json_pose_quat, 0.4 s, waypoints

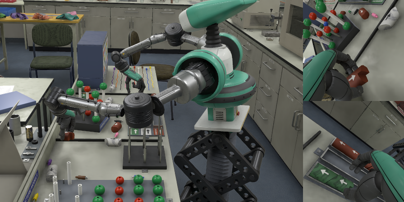R 513 -242 878, 3 -2 -100, -92 -40 -2, 43, tips 15 18 125, 24 76 125, 6 76 126, -10 40 66, -21 39 60. L 540 379 884, 17 3 -98, -12 99 1, 33, tips 15 -21 125, 24 -68 125, 7 -69 125, -10 -42 58, -22 -41 53. Base. Camera -273 1538 1562, 34 -87 -36, -93 -37 3
{"right": {"position": [0.513, -0.242, 0.878], "rotation": [0.000, 0.836, -0.548, 0.018], "gripper": 0.043, "thumb": [0.015, 0.018, 0.125], "index": [0.024, 0.076, 0.125], "middle": [0.006, 0.076, 0.126], "ring": [-0.010, 0.040, 0.066], "little": [-0.021, 0.039, 0.060]}, "left": {"position": [0.540, 0.379, 0.884], "rotation": [0.088, -0.058, 0.994, 0.010], "gripper": 0.033, "thumb": [0.015, -0.021, 0.125], "index": [0.024, -0.068, 0.125], "middle": [0.007, -0.069, 0.125], "ring": [-0.010, -0.042, 0.058], "little": [-0.022, -0.041, 0.053]}, "base": [0.000, 0.000, 0.000]}

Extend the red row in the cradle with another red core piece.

{"right": {"position": [0.514, -0.243, 0.882], "little": [-0.021, 0.039, 0.059]}, "left": {"position": [0.504, 0.293, 0.931], "rotation": [0.084, -0.192, 0.978, 0.017], "gripper": 0.017, "thumb": [0.016, -0.036, 0.121], "index": [0.023, -0.062, 0.123], "middle": [0.006, -0.063, 0.123], "ring": [-0.010, -0.043, 0.057], "little": [-0.022, -0.042, 0.052]}}
